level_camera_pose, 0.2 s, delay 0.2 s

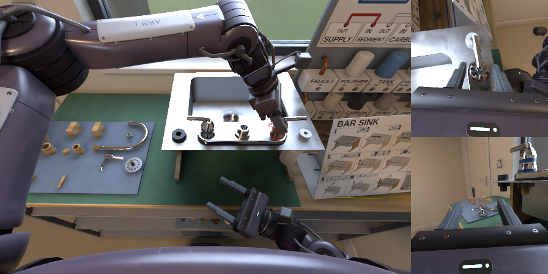R 32 463 161, -86 -19 46, 47 0 88, 66. L 206 355 319, 58 80 -14, -23 0 -97, 48. Base. Head 0 53. Camera 647, 0 80 60, 100 0 0
R508616290414481546547500588066 L551589330558580486477500403048 B500500500 E500500

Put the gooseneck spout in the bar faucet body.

L551582330558580486476500403048
